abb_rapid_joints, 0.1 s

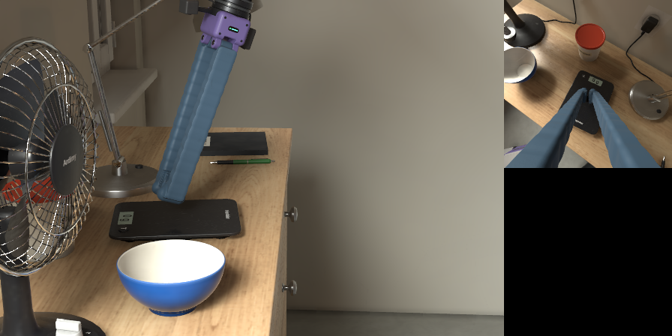R joints 58 48 86 26 31 120, 591 -724 75, 34 -12 -93, -32 -95 1, 5. Torso joints 217. Camera 1370 399 539, -62 -72 -30, -76 65 -1
MoveAbsJ [58.0,48.5,86.1,25.9,31.1,119.7], vmax, fine, tool0;
g_MoveTo 5.5;
Set_torso [217.2];

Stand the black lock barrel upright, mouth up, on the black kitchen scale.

MoveAbsJ [59.9,47.2,90.9,39.9,27.3,104.5], vmax, fine, tool0;
g_MoveTo 4.2;
